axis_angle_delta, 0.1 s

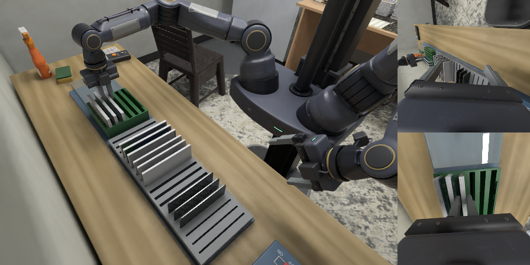R 584 -423 902, -1 0 -100, -100 0 1, 16. L 387 192 979, 0 -70 -71, 0 71 -70, 103. Base. Camera 777 316 1449, -45 -52 -73, -77 64 2

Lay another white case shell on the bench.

right position: 0.0 0.1 0.6; rotation: 0.97 0.15 -0.18 0.1; gripper: 2.5
left position: 0.0 0.0 0.0
base: 0.0 0.0 0.0
